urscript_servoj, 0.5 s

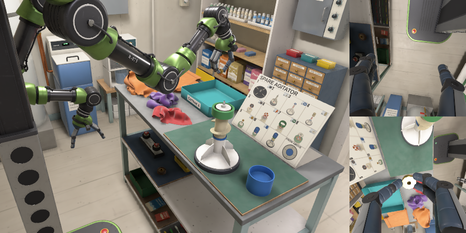R joints -16 46 81 -12 -93 -164, 706 -58 1215, -7 0 -100, -100 7 7, 20, tips 0 -18 144, 12 19 146, -12 19 146. L joints 0 -39 116 0 -111 0, 152 221 843, 10 0 -99, -99 0 -10, 126, tips 0 75 145, 12 -74 147, -12 -74 147. Torso joints 760. Base. Camera -72 -958 1645, 45 74 -50, 86 -50 3
servoj([-0.2844, 0.7983, 1.4224, -0.2072, -1.6167, -2.8609]) # right
rq_move(214) # right
set_thumb([0.000, -0.018, 0.144]) # right
set_index([0.012, 0.019, 0.146]) # right
set_middle([-0.012, 0.019, 0.146]) # right
servoj([-0.0033, -0.6827, 2.0266, 0.0022, -1.9381, 0.0035]) # left
rq_move(0) # left
set_thumb([0.000, 0.075, 0.145]) # left
set_index([0.012, -0.074, 0.147]) # left
set_middle([-0.012, -0.074, 0.147]) # left
set_torso([0.760])
set_base([0.000, 0.000, 0.0000])

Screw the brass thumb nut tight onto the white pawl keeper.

servoj([-0.2857, 0.8018, 1.4147, -0.2083, -1.6133, -2.8595]) # right
rq_move(244) # right
set_thumb([0.000, -0.011, 0.142]) # right
set_index([0.012, 0.012, 0.144]) # right
set_middle([-0.012, 0.013, 0.144]) # right
servoj([0.0042, -0.6794, 2.0241, -0.0017, -1.9397, -0.0045]) # left
set_base([-0.072, -0.114, 0.0001])
